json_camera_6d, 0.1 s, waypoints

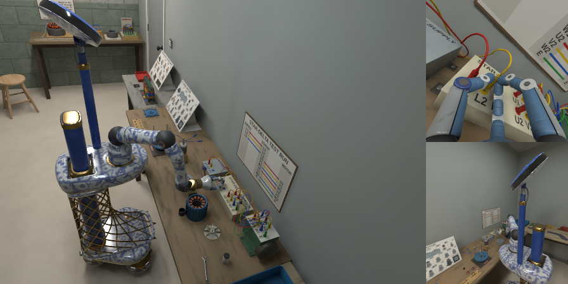R 58 241 1727, 88 -5 46, 44 43 -79, 4, tips 0 -13 146, 6 6 143, -6 6 143. Base. Camera 1302, 11 -80 -59
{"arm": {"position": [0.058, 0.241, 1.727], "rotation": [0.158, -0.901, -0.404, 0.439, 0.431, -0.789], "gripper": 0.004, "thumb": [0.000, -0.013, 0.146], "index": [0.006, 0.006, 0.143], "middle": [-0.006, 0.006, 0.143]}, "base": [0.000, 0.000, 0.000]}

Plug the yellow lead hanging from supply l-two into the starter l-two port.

{"arm": {"position": [0.057, 0.242, 1.727], "rotation": [0.160, -0.901, -0.404, 0.438, 0.431, -0.789], "gripper": 0.011, "thumb": [0.000, 0.009, 0.132], "index": [-0.015, -0.009, 0.125], "middle": [0.014, -0.009, 0.125]}, "base": [0.000, 0.000, 0.000]}
